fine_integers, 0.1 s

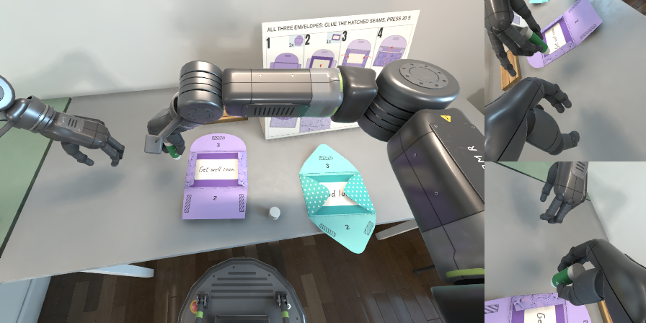R 432 167 95, -2 2 -100, 47 88 1, 16, tips 12 37 124, 24 67 125, 4 68 124, -16 136 106, -36 119 90. L 415 352 71, -3 16 -99, -20 97 17, 38, tips 15 -20 124, 24 -73 125, 6 -73 125, -10 -40 66, -21 -39 59. Base. Head 0 49. Camera 148 3 493, 53 0 -85, 0 -100 0
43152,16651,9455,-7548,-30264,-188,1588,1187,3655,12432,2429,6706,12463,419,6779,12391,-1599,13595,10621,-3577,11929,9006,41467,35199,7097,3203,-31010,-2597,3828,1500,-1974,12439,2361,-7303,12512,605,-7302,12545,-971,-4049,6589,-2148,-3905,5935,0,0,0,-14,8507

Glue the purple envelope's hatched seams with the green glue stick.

43148,16665,9464,-7547,-30268,-182,142,1474,5772,11630,2231,5718,12118,483,5708,11995,-1593,13594,10624,-3578,11922,9013,41459,35209,7098,3206,-31013,-2590,4039,4300,-3629,12089,2512,-9459,12412,605,-8852,12745,-971,-3899,7389,-2087,-3807,6190,-5,9,-1,-7,8503
